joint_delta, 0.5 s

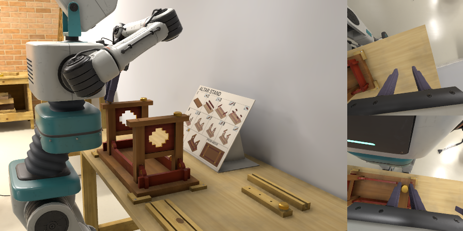R joints 118 -6 -91 95 -48 82 98, 220 110 254, -26 0 -97, 1 100 0, 27. L joints 101 95 -93 125 -87 97 20, 311 419 159, 0 1 -100, 17 98 1, 49. Torso joints 339. Base. Camera -170 -1189 494, 45 86 -22, 89 -46 1

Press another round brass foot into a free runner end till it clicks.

R490499487509489485500473 L500499500498500500499500 B500500500
